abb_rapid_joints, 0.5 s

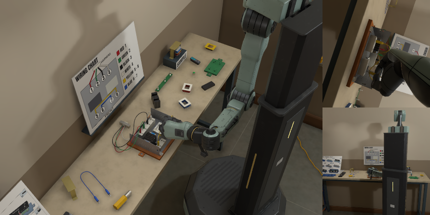R joints -107 -2 108 -77 -105 2, 217 335 74, 78 -50 -37, 55 83 3, 0, tips 22 44 129, 25 66 131, 8 53 80, -13 50 71. Torso joints 660. Base. Camera -658 1197 1472, 50 -47 -73, -68 -74 0
MoveAbsJ [-106.9,-2.5,108.5,-76.9,-104.6,2.3], vmax, fine, tool0;
g_MoveTo 0.0;
Set_thumb [22.3,44.0,128.9];
Set_index [24.7,65.5,131.1];
Set_middle [8.0,52.7,79.5];
Set_ring [-13.4,49.7,71.1];
Set_torso [659.6];
Set_base [0.0,0.0,0.0];

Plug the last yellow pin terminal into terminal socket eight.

MoveAbsJ [-106.9,-2.6,107.8,-76.6,-104.4,3.1], vmax, fine, tool0;
g_MoveTo 0.5;
Set_thumb [23.1,49.2,126.8];
Set_index [25.7,61.7,129.1];
Set_middle [8.0,53.7,78.1];
Set_ring [-13.4,50.7,70.1];
Set_base [0.1,0.0,0.0];
